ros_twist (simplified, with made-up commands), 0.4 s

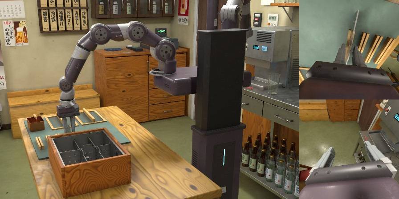R 371 -446 1180, 84 -22 -50, -11 -96 24, 94. L 140 637 884, -1 0 -100, -2 100 0, 24. Base. Camera -1387 914 1464, 88 -40 -28, -41 -91 0

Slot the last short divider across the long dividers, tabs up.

right_twist: {linear: {x: 0.000, y: 0.000, z: 0.000}, angular: {x: 0.00, y: 0.00, z: 0.00}}
right_gripper: {position: 0.094}
left_twist: {linear: {x: -0.001, y: -0.001, z: 0.015}, angular: {x: 0.00, y: 0.00, z: 0.00}}
left_gripper: {position: 0.000}
cmd_vel: {linear: {x: 0.000, y: 0.000}, angular: {z: 0.000}}
